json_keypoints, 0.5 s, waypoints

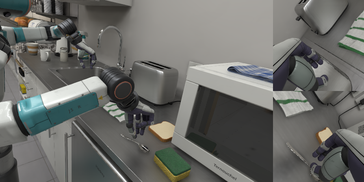R 414 -561 957, 8 -17 -98, 94 34 2, 12, tips 16 34 121, 23 61 123, 6 61 122, -9 31 77, -18 32 69. L 461 -11 1043, 0 0 -100, -96 29 0, 26, tips 15 -27 122, 21 -68 123, 4 -68 122, -13 -68 120, -27 -70 108. Camera 83 -933 1289, 59 73 -35, 80 -59 13
{"right": {"points": [404.7, -540.6, 1074.4, 399.3, -566.6, 956.2, 429.6, -555.7, 956.8], "thumb": [15.9, 34.1, 120.9], "index": [23.2, 61.1, 122.6], "middle": [6.1, 61.5, 121.9], "ring": [-8.5, 30.9, 76.9], "little": [-18.1, 31.9, 69.2]}, "left": {"points": [460.3, -10.7, 1162.8, 438.5, -3.8, 1042.7, 482.6, -17.2, 1042.8], "thumb": [15.1, -26.8, 121.7], "index": [21.1, -67.8, 123.1], "middle": [4.4, -67.9, 122.4], "ring": [-12.8, -68.3, 119.8], "little": [-27.3, -69.9, 107.9]}}

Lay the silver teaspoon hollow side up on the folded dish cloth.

{"right": {"points": [405.0, -540.8, 1070.9, 396.7, -567.8, 952.7, 432.7, -554.8, 953.4], "thumb": [15.4, 31.4, 122.4], "index": [22.9, 63.9, 123.1], "middle": [6.9, 64.2, 122.9], "ring": [-8.6, 31.2, 78.7], "little": [-17.5, 32.5, 70.4]}, "left": {"points": [460.3, -10.8, 1162.8, 438.6, -3.9, 1042.7, 482.5, -17.2, 1042.8], "thumb": [15.5, -26.8, 121.5], "index": [21.0, -67.9, 122.6], "middle": [4.4, -68.0, 122.4], "ring": [-12.7, -68.4, 119.7], "little": [-27.3, -70.1, 107.9]}}
